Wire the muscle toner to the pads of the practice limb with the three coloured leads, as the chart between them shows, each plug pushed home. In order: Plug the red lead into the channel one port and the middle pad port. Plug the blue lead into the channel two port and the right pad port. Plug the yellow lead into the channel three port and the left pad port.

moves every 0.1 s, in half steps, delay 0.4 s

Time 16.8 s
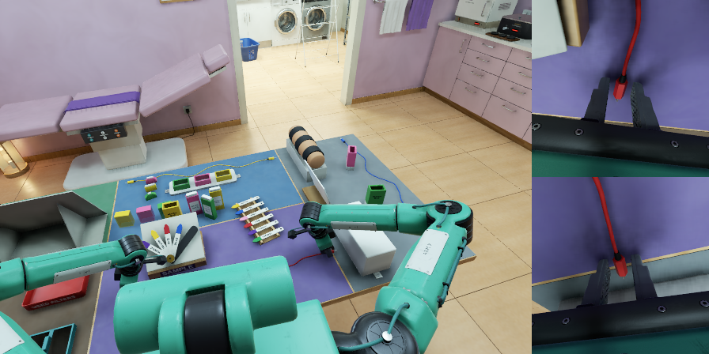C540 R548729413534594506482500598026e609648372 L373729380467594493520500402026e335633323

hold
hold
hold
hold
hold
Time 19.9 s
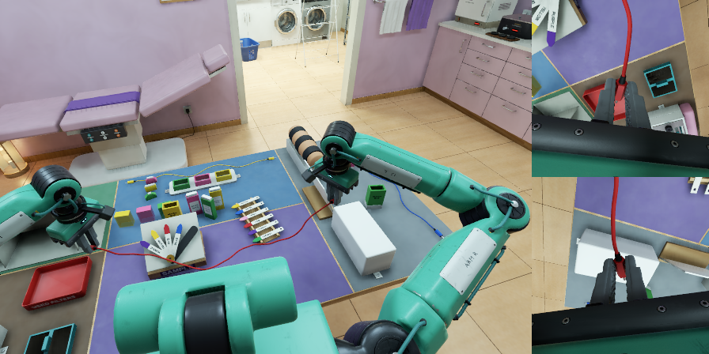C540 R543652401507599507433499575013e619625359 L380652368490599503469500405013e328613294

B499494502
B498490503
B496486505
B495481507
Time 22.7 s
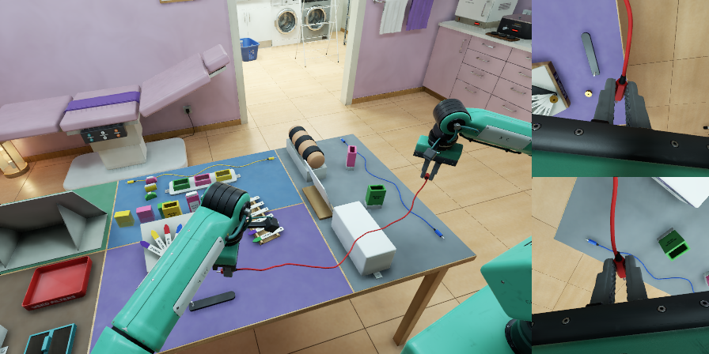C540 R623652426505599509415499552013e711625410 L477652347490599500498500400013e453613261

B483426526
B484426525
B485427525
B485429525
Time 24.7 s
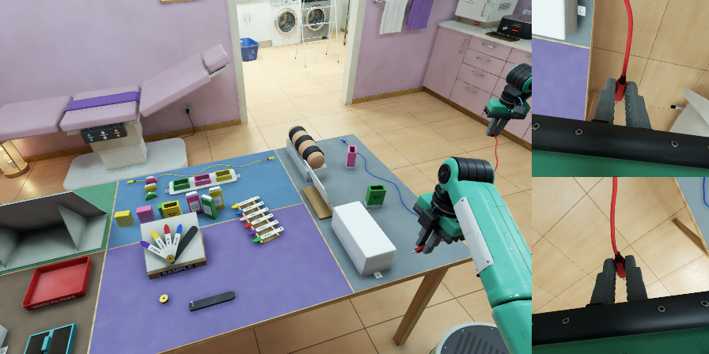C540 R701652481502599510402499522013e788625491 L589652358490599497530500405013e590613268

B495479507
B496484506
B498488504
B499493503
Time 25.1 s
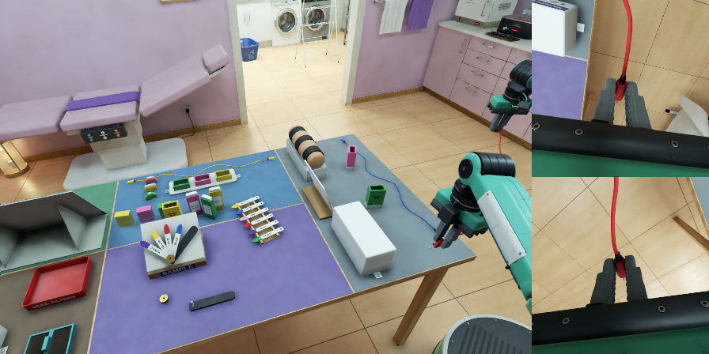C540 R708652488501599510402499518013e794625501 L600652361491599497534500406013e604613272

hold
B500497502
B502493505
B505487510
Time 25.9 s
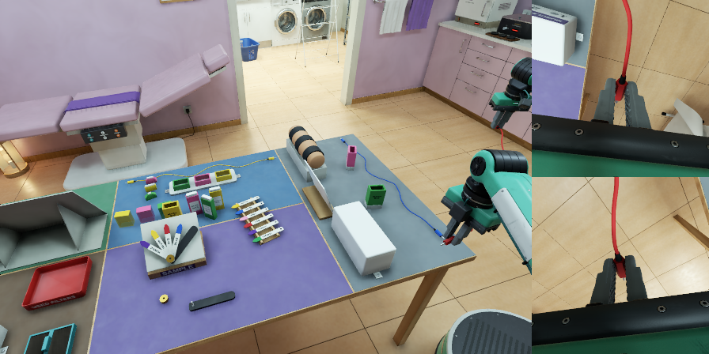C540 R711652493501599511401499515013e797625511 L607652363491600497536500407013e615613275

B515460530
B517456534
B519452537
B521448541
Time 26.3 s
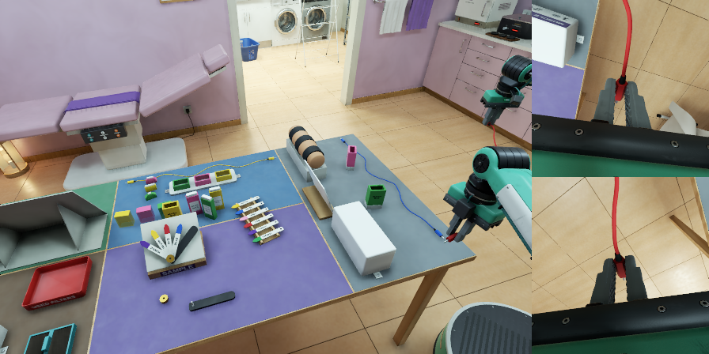C540 R706652502500599511400499509013e790625526 L610652366491600496542500409013e624613278

B523444544
B524441546
B525438548
B526436550
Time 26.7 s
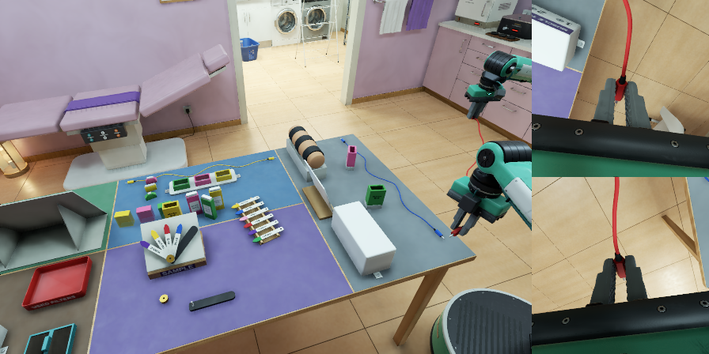C540 R699652514499599510400499500013e781625543 L615652371491599495550500413013e635613283

B528434552
B528433553
B529431554
B529431554
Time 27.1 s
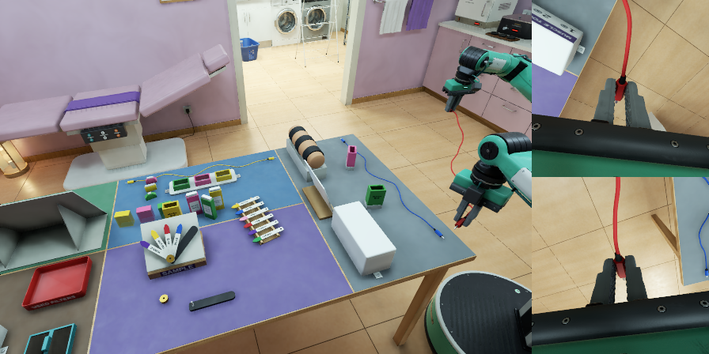C540 R682652534498599510401499485013e756625579 L621652379492600494563500422013e657613298

B529431554
B528431554
B528432553
B528433552
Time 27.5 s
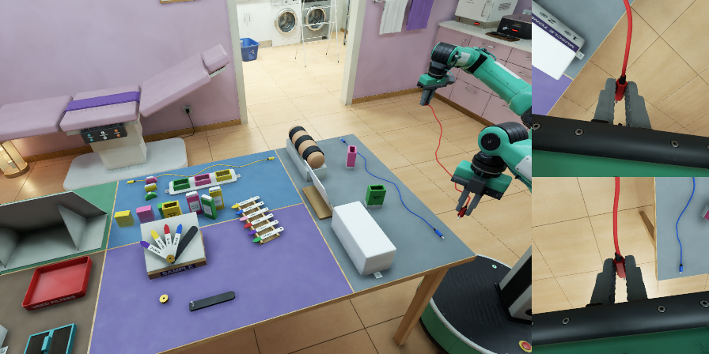C540 R662652551496599510405499469013e728625607 L627652388493600493574500433013e675613314

B527434551
B526437549
B525440547
B523443545
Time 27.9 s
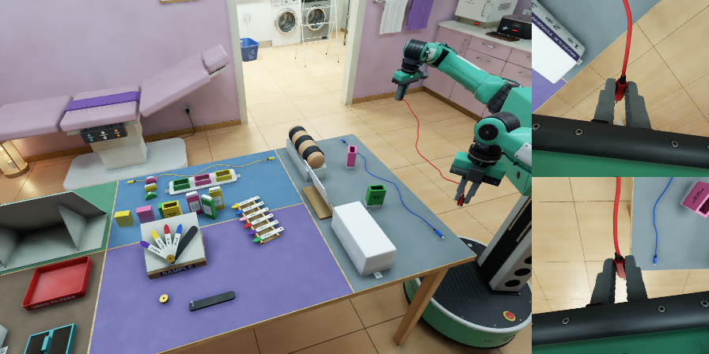C540 R640652565495599509411499455013e696625631 L631652399494599492584500446013e690613333

B522446542
B520449540
B518453536
B517458533
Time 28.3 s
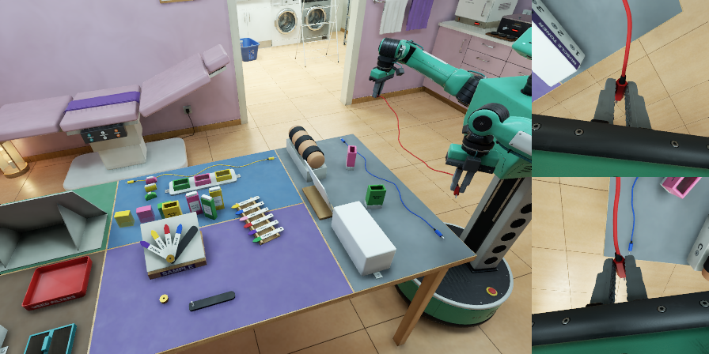C540 R617653575494599508418499442013e664625647 L633652409496599491591500458013e701613351

B515463529
B512468525
B510473521
B509478517
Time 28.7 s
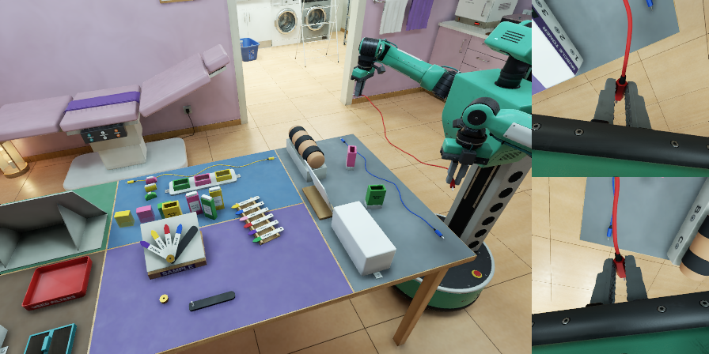C540 R599653580493599507425499433013e639625657 L633652417497599490595500469013e707613367

B506483512
B504489508
hold
hold
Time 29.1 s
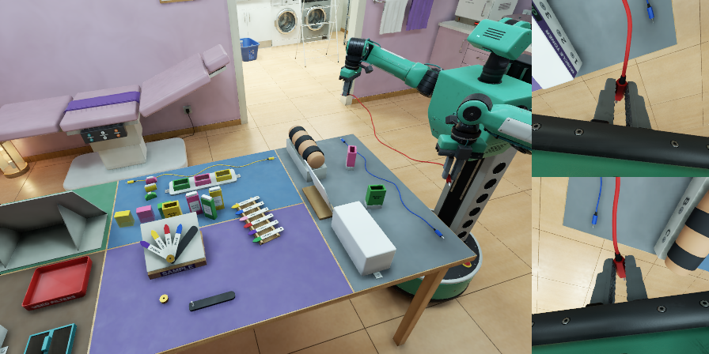C540 R588652582492599507431499428013e623625661 L633652422498599490597500476013e711613376

hold
hold
hold
hold
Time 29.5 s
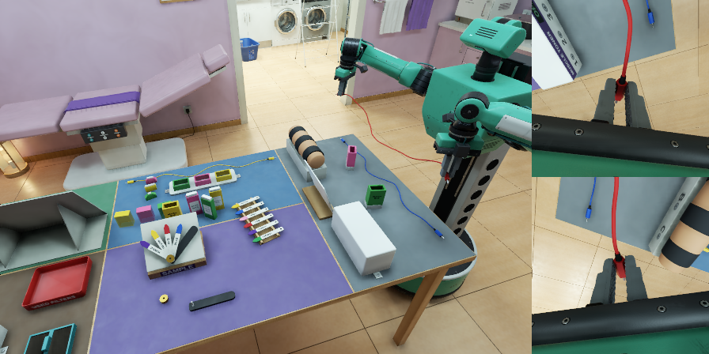C540 R584653582492599506432499427013e619625662 L633652423498599490598500478013e711613379

hold
hold
hold
hold
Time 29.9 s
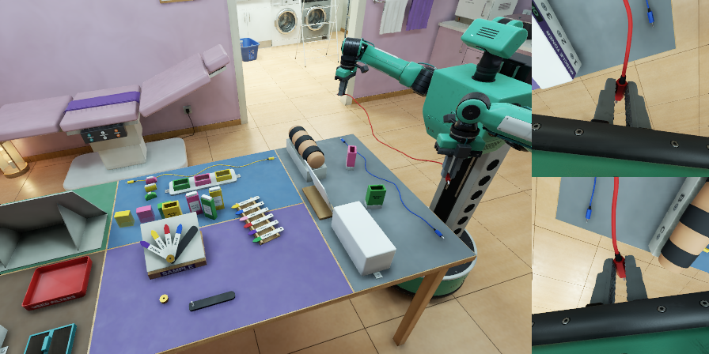C540 R584652582492599507432499427013e619625662 L633652423498600490598500478013e711613378

R488504492501500502500 L482504491498500501500
R471510484505500505500 L460508479493500502500
R455516475507502506500 L437514466491502502500
R444518470508502508500 L422520458489502503500
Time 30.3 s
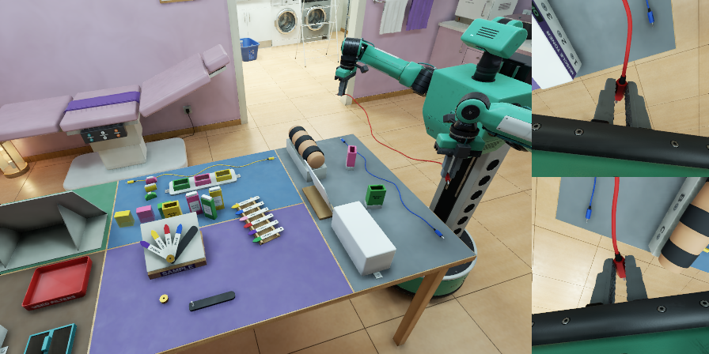C540 R584652582492599507432499427013e619625662 L633652423498599490598500478013e711613378

R439520467509502511500 L415520456486502505500e446490516
R439520465509502511500 L413520453486502505500e443490520
R439520465509502511500 L413518453486502505500e442492521
R439520465509502511500 L413520453486504506500
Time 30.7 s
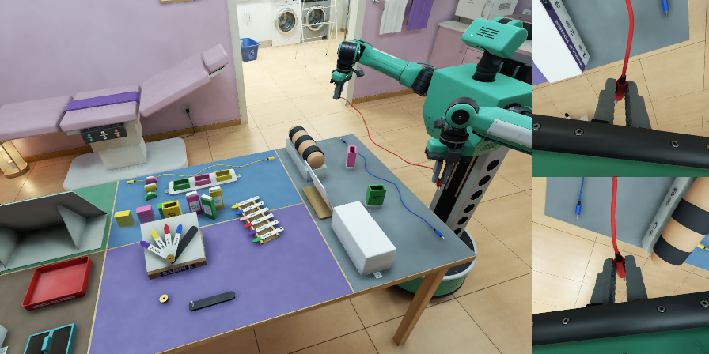C540 R577655578489599510431500427013e616624658 L623655417497599486597500477013e706613379

R439522467509502511500 L413522455486504506500
R443526468509502511500e471496448 L418526459486502505500
R460540472506500508500 L436540470489502503500
R479556480505500505500 L459556483493502504500
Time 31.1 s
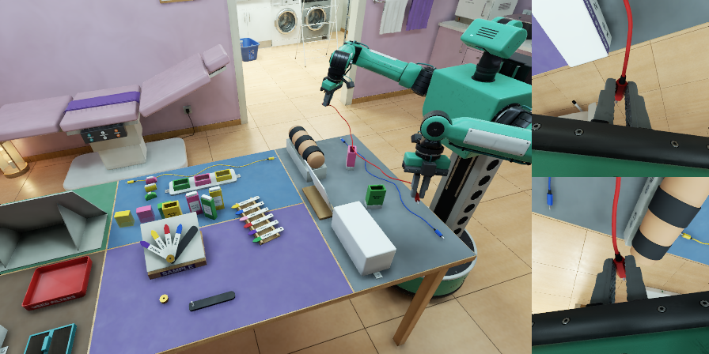C540 R562660569481596519430500429013e606623644 L602660406494597475597500476013e691611384

R499568489 L485568496
R510572494 L502572507e488524497
R518574497499496502500 L513572514499504502500
R521572498500488500500 L522570517500510500500
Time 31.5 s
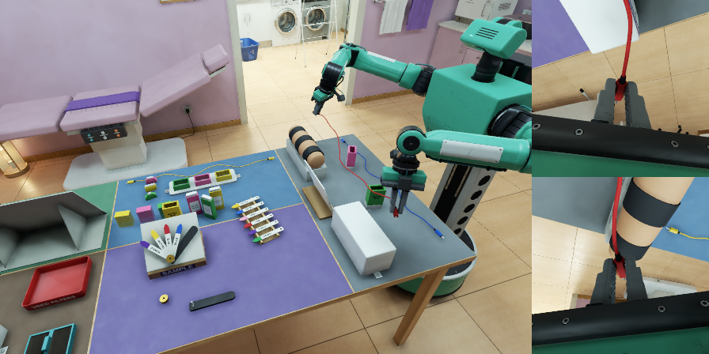C540 R553668563477594524430500429013e602623637 L589668399493594468597499475013e682613388

R525562501500478500500 L538562519500522500500
R527550499500468500500 L550550520500534500500
R529542500498460499500 L556544522502540501500
R527540499498456499500 L552542521502542501500
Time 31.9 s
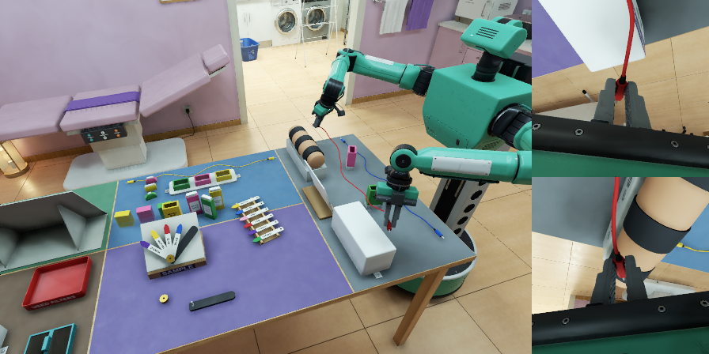C540 R554684562475594524431500427013e600629636 L589683400490594467596500472013e681618387

R521544500499458502500 L538542519500542500500
R515546498499458502500 L527544516500542500500e526518488
R513548497500458500500 L517546513500542500500
R513546497500458500500e510516517 L513544512500542500500
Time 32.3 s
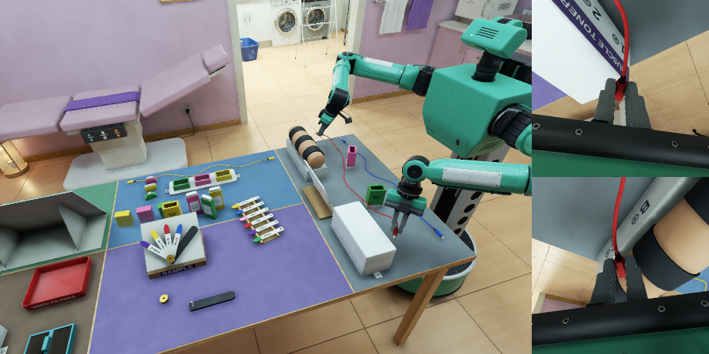C540 R560695562470594517452500413013e601635641 L599695405482594471586500449013e689624381

R513546497500460500500e510514517 L513544512500540500500
R514546495500460500500e510518517 L513546512500540500500
R514546495500460500500e508518510 L513546512500540500500
R513544497500460500500 L511542511502540501500
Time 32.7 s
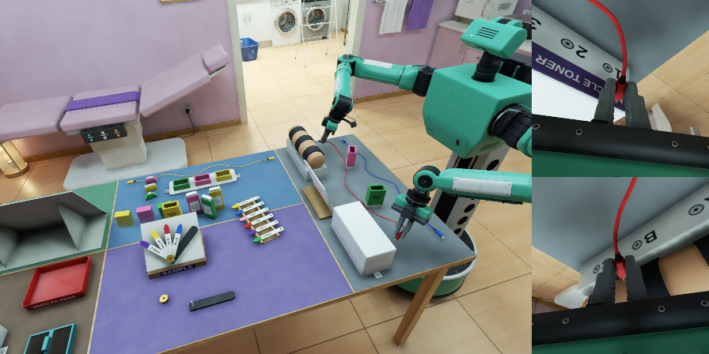C540 R563706561466594505485500401013e605640647 L604706408473594478563500422013e698629377

R511534497498468499500 L510532509502532501500
R509526498498476499500 L508524508500524500500
R504512499 L505514505
R502504501500496500500 L502504501500504500500
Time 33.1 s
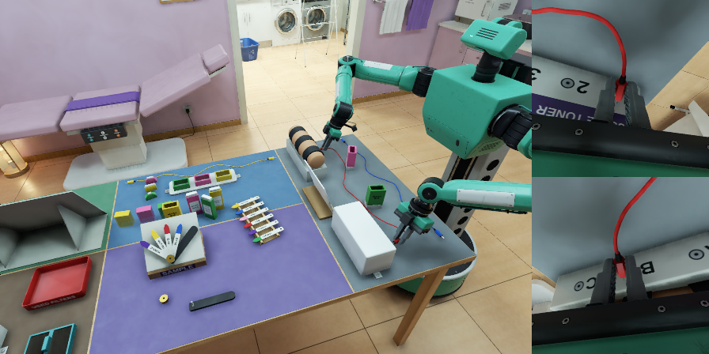C540 R566715560466594497511501401013e606643650 L606715410469594486541500409013e701633376

hold
hold
hold
R499498502 L499498498
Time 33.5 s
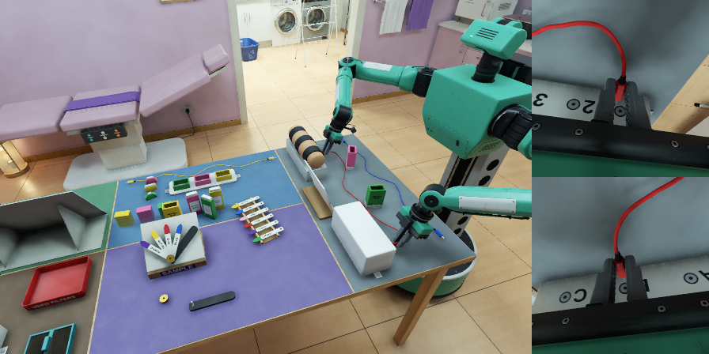C540 R567720559467594491526500403013e608645652 L607720411467594491527500404013e703636375

R496498501 L495500495
R492498500 L494500492e489494503
R492500500 L496500493
R494500500 L496500493
R494500500 L493500494
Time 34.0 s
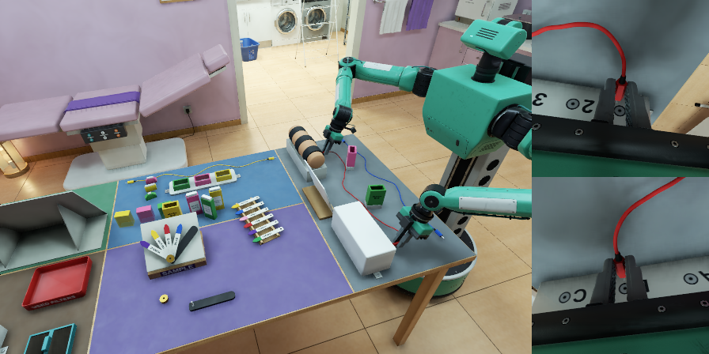C540 R567720559467594491526500403013e608645652 L607720411467594491527500404013e703636375

R492498500 L491498495
R492498500 L491498495
R492498498 L491498495
R490496497 L490498497
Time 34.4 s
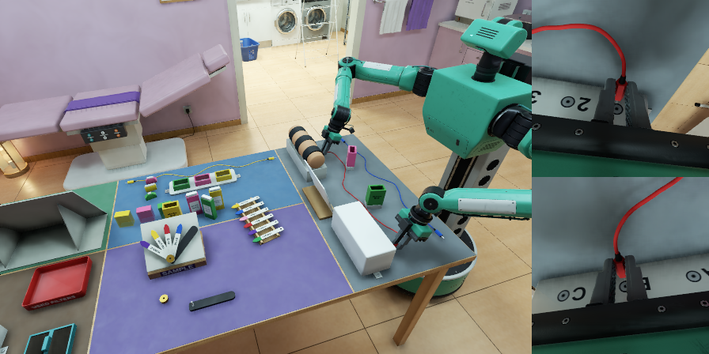C540 R565720559467594491526500403013e607645651 L606720409467594491527500404013e702635375

R490496497 L490498497
R490498497 L490498497
R490498497 L492498498
R490498497 L492498498
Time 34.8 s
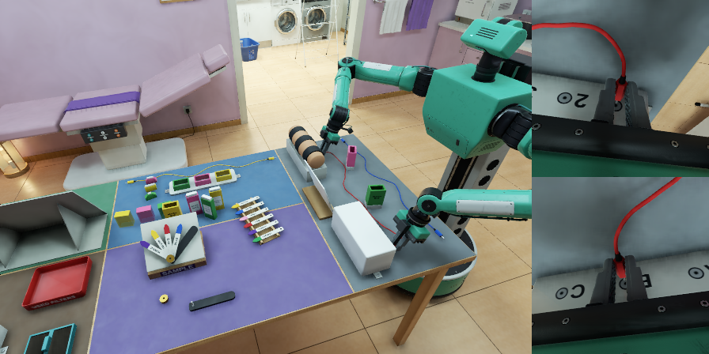C540 R562720559467594491526500403013e607645650 L603720407467594491527500404013e700635376

R490498499 L488498497
R488498499 L487496496
R484498498 L485496496
R485498496 L487496496
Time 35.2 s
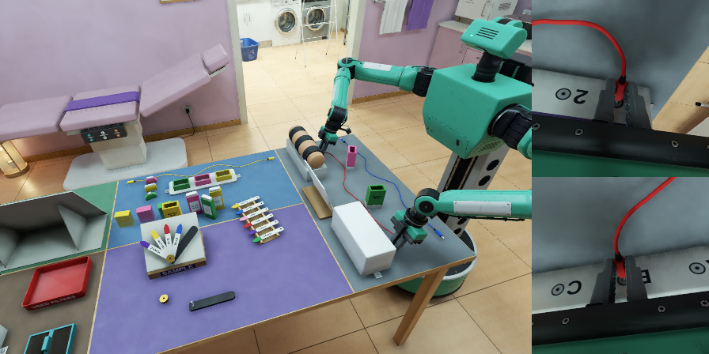C540 R560720558467594491526500403013e606645649 L601721407468594491527500404013e698635376

R483498495 L483496495
R480498497499500504500 L479496494
R480498497
hold
